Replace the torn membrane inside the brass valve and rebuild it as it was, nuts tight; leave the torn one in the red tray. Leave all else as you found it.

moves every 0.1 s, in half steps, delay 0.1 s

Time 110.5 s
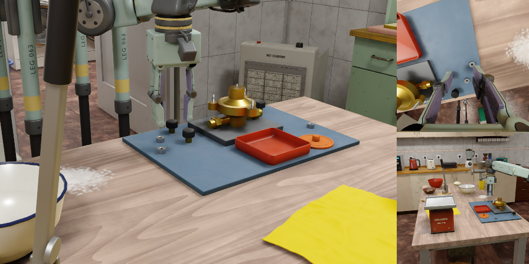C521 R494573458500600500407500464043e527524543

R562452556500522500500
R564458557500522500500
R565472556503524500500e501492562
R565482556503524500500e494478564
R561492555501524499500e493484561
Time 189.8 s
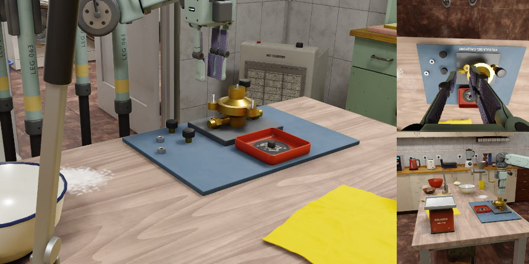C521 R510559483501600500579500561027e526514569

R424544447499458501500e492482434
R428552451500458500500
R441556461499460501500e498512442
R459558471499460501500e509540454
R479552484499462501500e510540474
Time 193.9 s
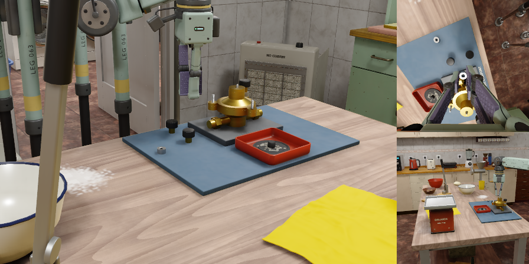C521 R503566478500600500470500595013e526512565

R537482525501464501500
R534486522503466500500
R525492517501470499500
R516496512500474500500
R507498507500486500500
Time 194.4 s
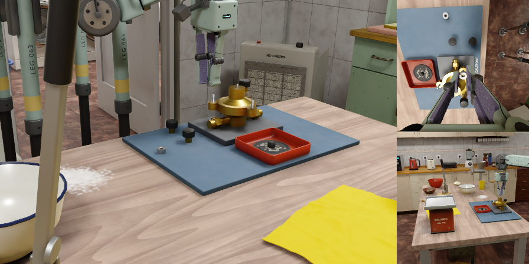C521 R512562484500600500442500582013e524509573

hold
hold
R499500499500500500500
R500502500
R500508500
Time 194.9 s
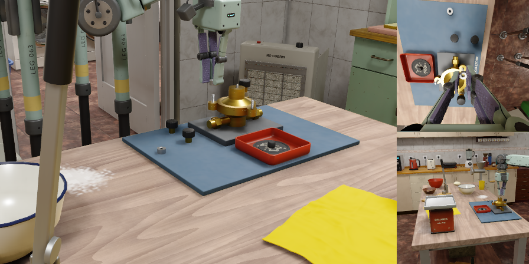C521 R513562485500600500437500578013e523508574

R500516500
R500524500
R500530500
R500532500
R500530500
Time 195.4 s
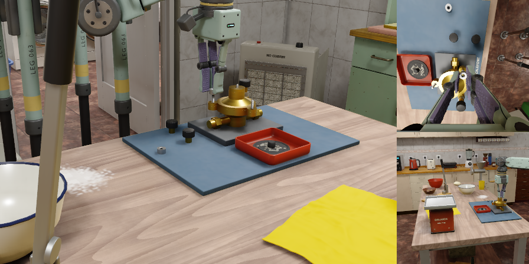C521 R513567485500600500437500578013e524510574

R500522500
R500514500
hold
hold
R500504500500500500510
hold
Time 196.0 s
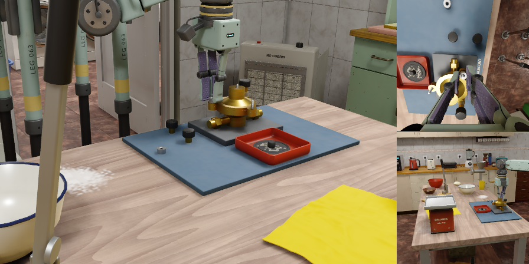C521 R513571485500600500437500578013e525512574

hold
hold
hold
hold
R500488500
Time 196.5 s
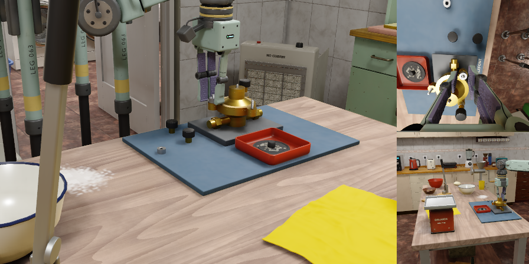C521 R513571484500600500437500578023e525513574

R500472500
R500458500
R500454500
R489462498500494500509e496488496
R471482493500484500500e504504487
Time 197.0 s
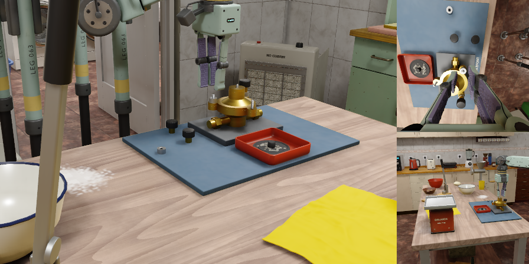C521 R513564484500600500437500578023e524509574

R445504486500474500500e507510474
R421520480500466500500e505502461
R417530479500460500500e509514454
R431538481500458500500e509520457
R455546487501458501500
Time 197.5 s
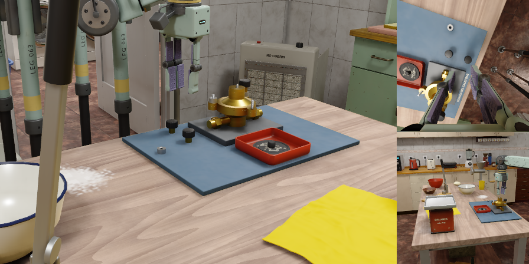C521 R496566480500600500418501557032e525510567

R480546495500460503500
R494542500499462501500
R501536501500468500500
R500524500500478500500
R500512500
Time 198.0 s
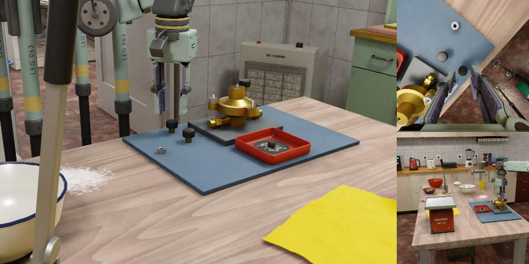C521 R492577479500600500404500528032e526513563

hold
hold
hold
R500504500
R500512500
R500518500
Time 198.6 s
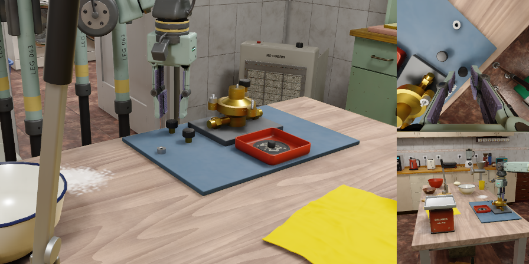C521 R492578479500600500403500526032e526513563

R500520500
R500516500
R500512500500500500485
hold
R500504500
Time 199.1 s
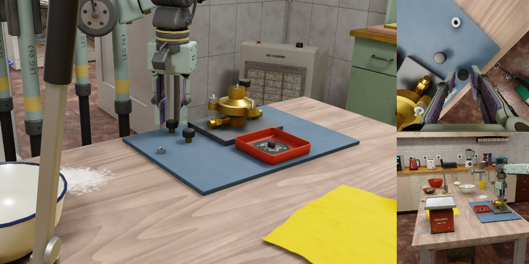C521 R492582479500600500403500526031e527515563

hold
hold
R500500500
R500498500500500500496
R500490500
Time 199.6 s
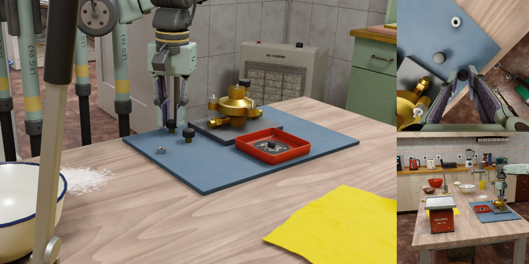C521 R492582479500600500403500526021e527515563

R500480500
R500464500
R503448500500498500500
R511436502500490500500e500500506
R524434506500480500500e502506513
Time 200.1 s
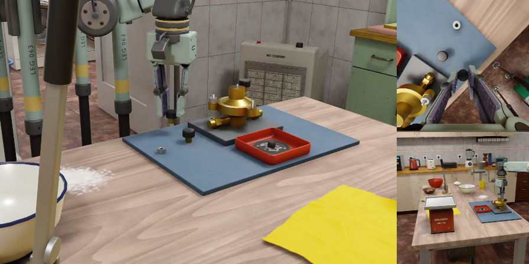C521 R493576479500600500403500525021e526512564

R546442512500470500500e497496524
R562448515500464500500
R568466518500460500500
R568482518501462499500
R555498514501466499500
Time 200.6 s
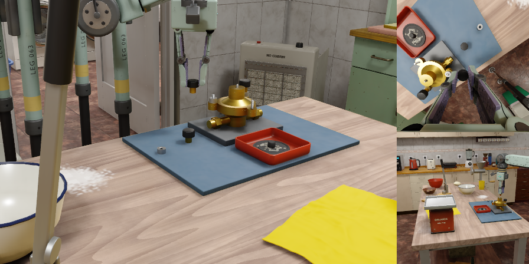C521 R504561482500600499400500499021e525510570

R536504508500474500500
R519504503500484500500
hold
hold
hold
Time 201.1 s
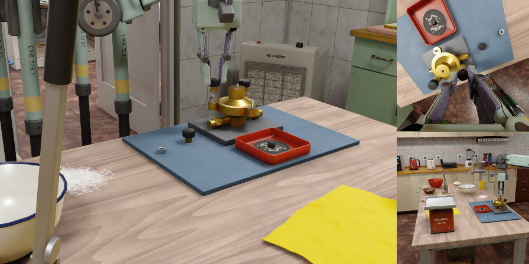C521 R513561484500600500402500480021e524510574

R499506501
R500510503
R500516503
R500516500
R500514500
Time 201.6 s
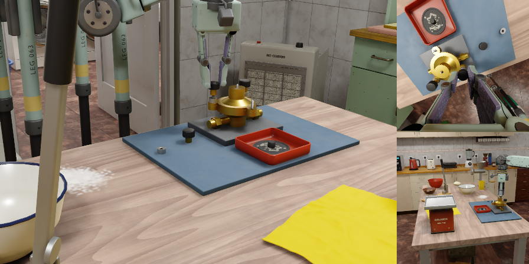C521 R513564485500600500402500480021e524510574

hold
R500508503
R500508503500504500500
R500508503500522500500
R500508503503548500500
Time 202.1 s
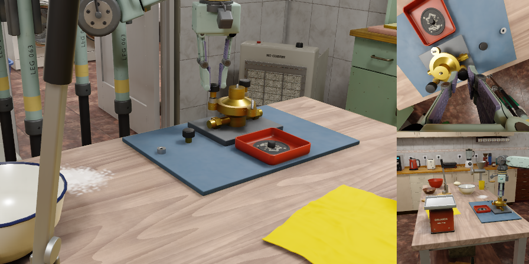C521 R513564485500600499402500482021e524511574

R500508503503574500500
R500508503503594500500
R500508503500604500500
R500508503500606500500
R500508503501606499500e503508500
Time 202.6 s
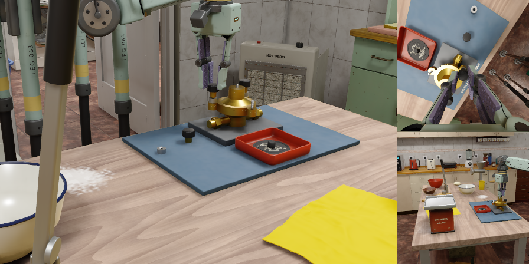C521 R513564485500600499415501553021e527518573

R500508503503606500500e501502499
R500508503503608500500e503508500
R500508503503608500500e500500500
R500508503501608499500e501506501
R500508503501602499500e500502500
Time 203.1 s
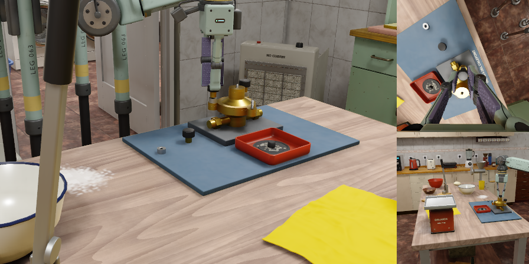C521 R513564484500600499485501599021e527520573

R500508503503588500500e497490503
R500508503503568500500
R500508503503538500500
R500508503501516501500
hold
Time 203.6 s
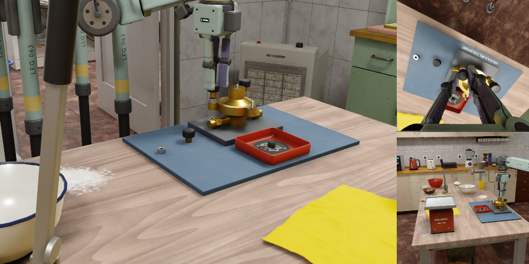C521 R513564484500600499550501587021e527519573

hold
R500506503503476500510
R500504503503448500507
R500500500500420500500
R501496499500402500500
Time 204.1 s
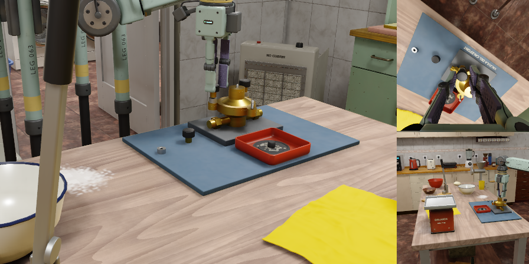C521 R513565485500600500528500596028e527518573

R501496499500392500500
R500498500500388500500
R500500500500390500500e495486503
R500500500500388500500e500498500
R499500499499388501500e504510498
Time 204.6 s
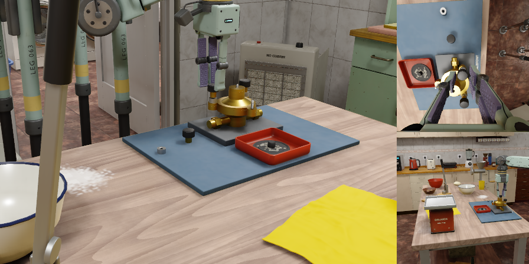C521 R513564485500600500446500584028e524510574

R499500499500388500500
R500500500500388500500e500502500
R501500501500390500500e499500501
R500500500500390500500e504512501
R500500500500390500500e500498500
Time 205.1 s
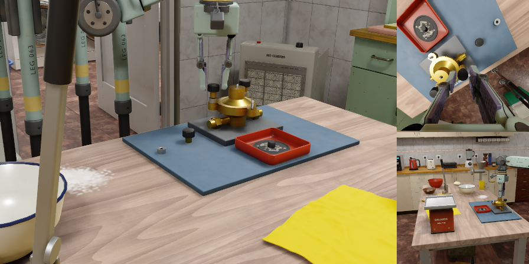C521 R513564485500600500400500490028e524510574

R499500499500388500500e504508498
R500500500500388500500e500498500
R500502500500390500500e500502500
R501500501500390500500e499498501
R500500500500388500500e503506500
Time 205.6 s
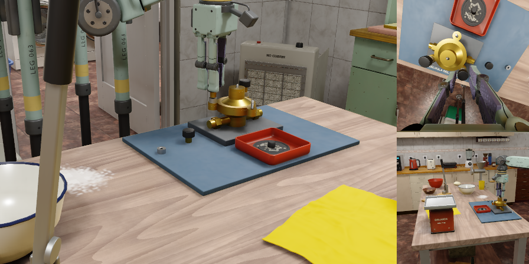C521 R513564485500600500453500412028e524510574

R500500500500386500500e501502499
R499500499500388500500e497494500
R500500500500390500500e500500500
R500500500500408500500
R500502500500436500489
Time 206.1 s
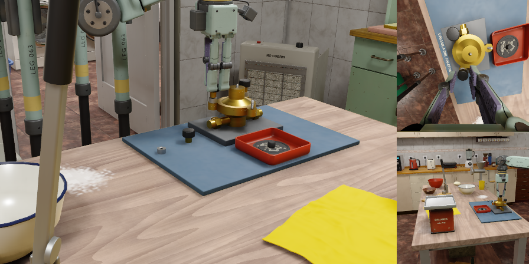C521 R513564485500600500540500408028e524510574

R500500500500486500500
R500498500500538500500
R500500500500582500500e515540495
R500500500500604500500
R500500500500614500500
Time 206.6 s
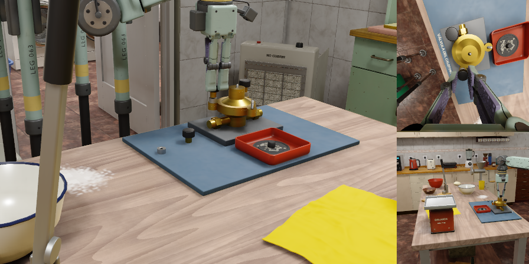C521 R513564485500600500528500404021e525512574

R500500500500616500500
R500500500500616500500e507522495
R500500500500616500500e501506499
R500500500500616500500e501504499
R500500500500616500500e499496501
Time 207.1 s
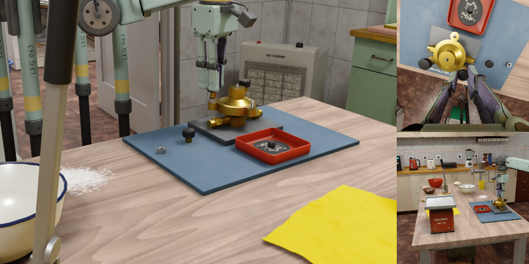C521 R513564485500600500432500427021e527520572

R500500500500616500500
R500500500500618500500e497492500
R500500500500616500500
R500500500500616500500e499494501
R500500500500618500500e499496501
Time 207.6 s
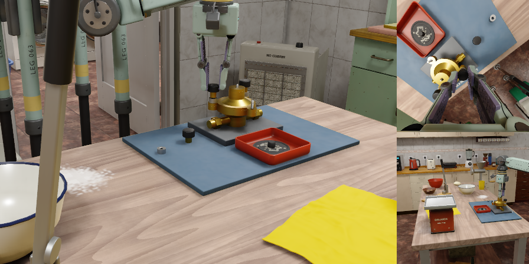C521 R513564485500600500402500522021e528520572

R500500500500616500500e500500500
R500500500500618500500e499496501
R500500500500618500500
R500500500500620500500e501504499
R500500500500616500500e500500500
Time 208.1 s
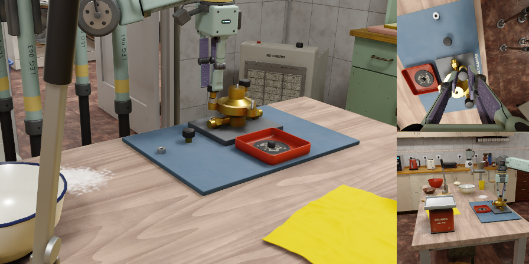C521 R513565484500600500469500595021e527520572

R499500501499598499500
R500500500499572499500e500500503
R500500500500542500500
hold
hold
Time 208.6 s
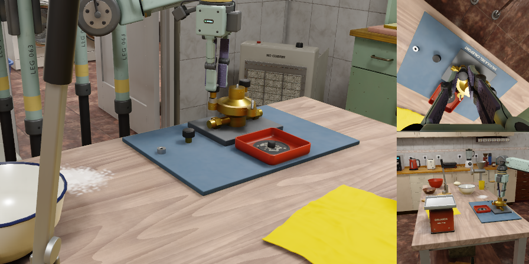C521 R513565484500600500532500595021e528520572

hold
R500500500500474500510
R500500500500446500507
R500500500500416500500
R500500500500396500500
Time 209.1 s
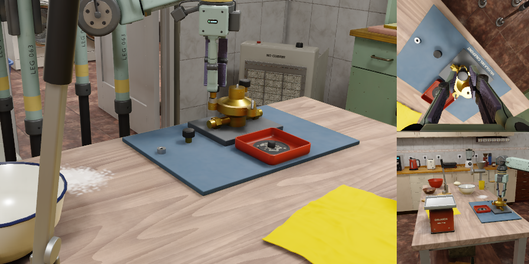C521 R513565484500600500516500599028e527518573

R500500500500384500500e482452511
R500500500500384500500e489470506
R501498501500384500500e495488503
R500500500499382501500e501504501
R500500500500382500500e501502501
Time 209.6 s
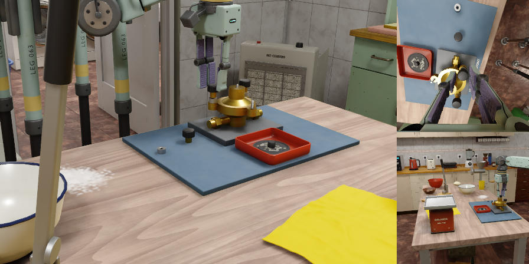C521 R513564485500600500420500560028e524511574

R500500500500382500500e497494500
R500500500500382500500e499498501
R500500500500382500500e499498501
R500500500500382500500e503504500
R500500500500382500500e500498500
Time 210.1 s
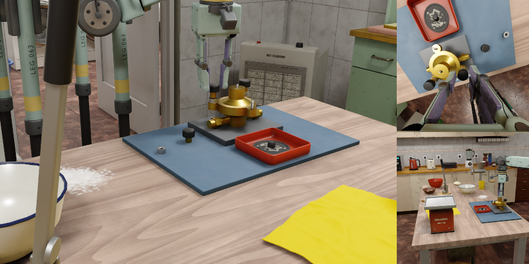C521 R513564485500600500408500462028e524510574

R500500500500382500500e501504501
R500500500500384500500e499498501
R500500500500384500500e501504499
R500500500500382500500e500498500
R500500500500384500500e503506500
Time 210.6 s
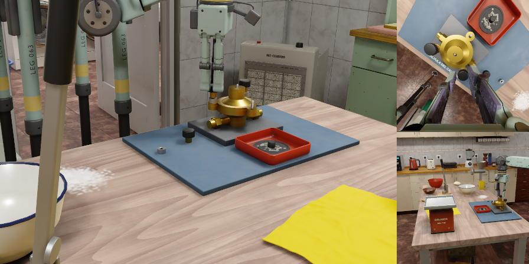C521 R513564485500600500487500401028e524510574

R500500500500386500500
R500500500500402500500e500500500
R500500500500432500489e504512498
R500500500500484500500
R500500500500538500500
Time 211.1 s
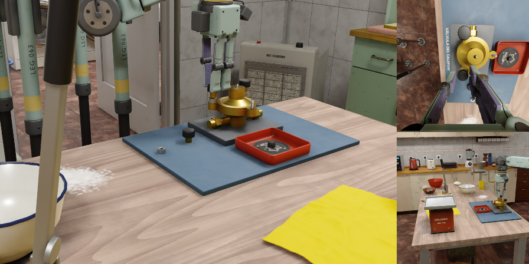C521 R513565485500600500563500422025e525511574

R500498500500580500500
R500498500500604500500e515542492
R500498500500616500500
R500498500500618500500e507522495
R500498500500618500500e501504499
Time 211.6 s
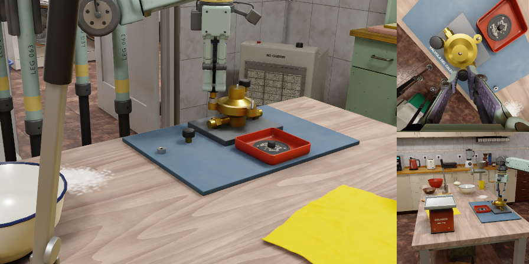C521 R513565485500600500488500401021e527519572

R500498500500618500500e501504499
R500498500500618500500e499496501
R500498500500618500500
R500498500500618500500e497490503
R499498501500616500500
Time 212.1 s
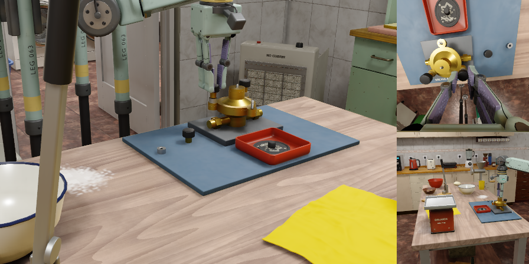C521 R513565484500600500408500460021e528520572

R499498501500616500500e499494501
R499498501500616500500e499496499
R499498501500620500500e500500500
R500498500500616500500e499496499
R500498500500618500500
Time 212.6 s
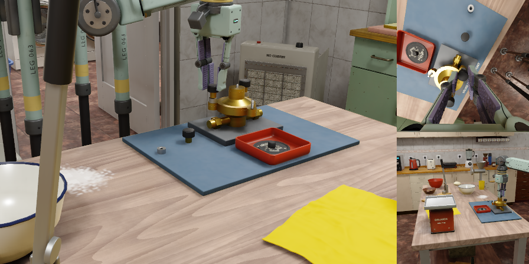C521 R513565484500600500420500560021e528520572

R500498500500616500500e500500500
R501498501500618500500e500500500
R501498501500612500500e500500500
R501498501500594500500e497490503
R500498500499574499500
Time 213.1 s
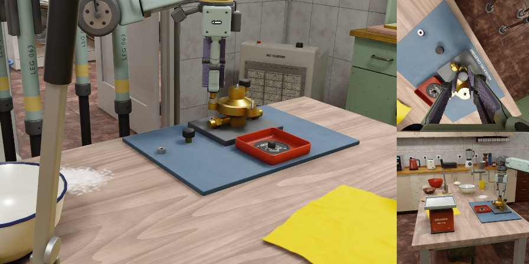C521 R513565484500600500499500600021e528520572

R500498500499542499500
hold
R501498501500502500500
hold
R501498501500496500510
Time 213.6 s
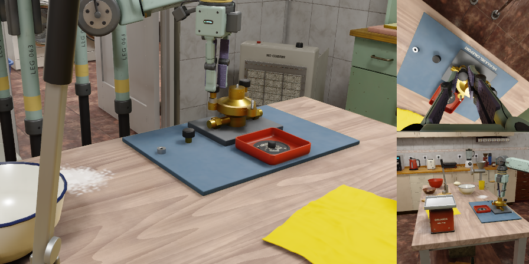C521 R513565484500600500534500594021e528520572

R500498500500474500507
R500500500500446500500e492474506
R500502500500416500500
R500500500500398500500
R500498500500386500500
